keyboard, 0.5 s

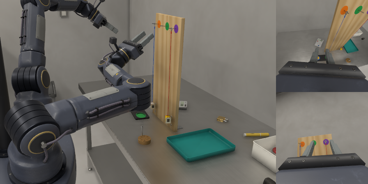R 40 204 1264, 71 -55 44, 53 0 -85, 53. L -116 228 1549, 80 59 9, 12 -1 -99, 23. Camera 1433, 1 35 94, 100 -1 0

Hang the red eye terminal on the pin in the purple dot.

esc
